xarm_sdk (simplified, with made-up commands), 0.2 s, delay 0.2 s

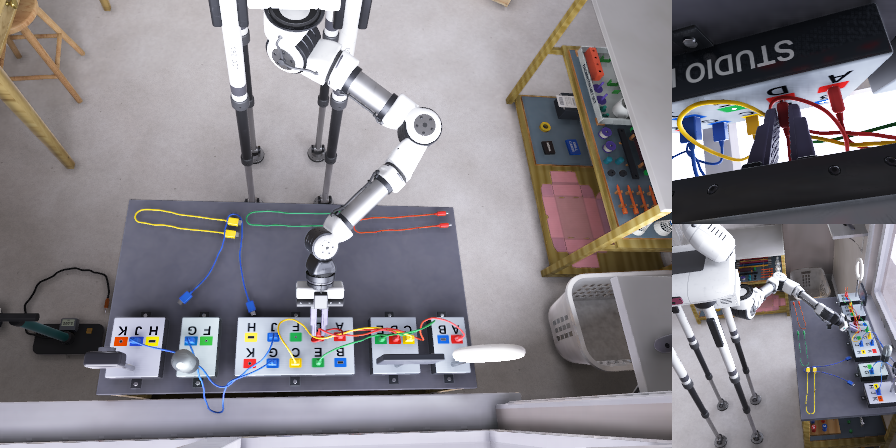R 860 37 851, 78 -4 -62, 5 100 0, 12. Base. Camera 1049 -52 1980, -38 13 -92, 8 99 10
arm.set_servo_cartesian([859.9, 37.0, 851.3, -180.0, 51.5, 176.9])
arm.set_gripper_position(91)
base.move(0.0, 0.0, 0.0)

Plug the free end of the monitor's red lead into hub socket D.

arm.set_servo_cartesian([860.4, 36.9, 828.8, -179.8, 51.1, 177.0])
arm.set_gripper_position(0)
base.move(0.1, 0.0, 0.0)
